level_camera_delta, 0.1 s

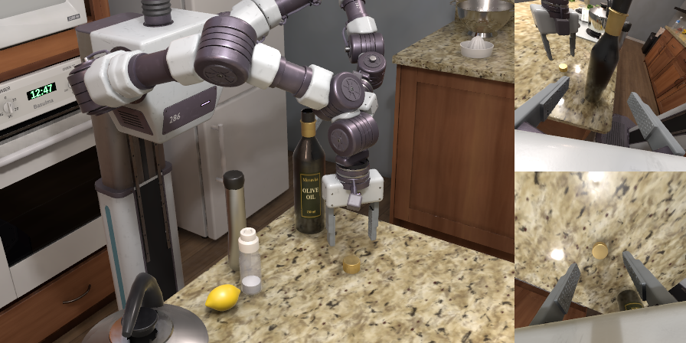R 152 731 1112, 0 100 -1, -99 0 -17, 74. L 138 628 1371, -49 43 -76, -84 0 54, 104. Camera 807, -2 46 89, 100 5 0

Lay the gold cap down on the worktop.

R499451500500500500530
